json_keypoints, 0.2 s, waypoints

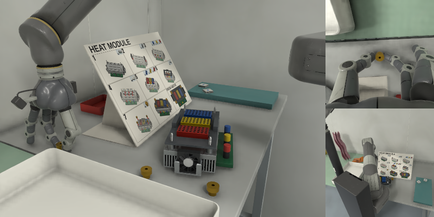R 586 460 25, -1 0 -100, 98 22 -1, 20, tips 0 -23 175, 30 94 176, 0 21 177, -30 95 176. Base. Camera -67 699 361, 69 -64 -35, -68 -73 0
{"arm": {"points": [586.4, 459.6, 144.8, 565.9, 455.5, 24.9, 605.3, 464.2, 24.7], "thumb": [0.0, -23.1, 175.0], "index": [30.3, 94.2, 176.3], "middle": [0.0, 20.6, 177.3], "ring": [-30.3, 95.4, 175.9]}, "base": [0.0, 0.0, 0.000]}

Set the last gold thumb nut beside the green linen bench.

{"arm": {"points": [586.2, 459.4, 145.0, 572.5, 456.8, 25.1, 598.5, 462.5, 25.0], "thumb": [0.0, -22.1, 174.5], "index": [30.3, 94.0, 176.4], "middle": [0.0, 19.2, 176.8], "ring": [-30.3, 95.2, 176.0]}, "base": [0.0, 0.1, 0.000]}
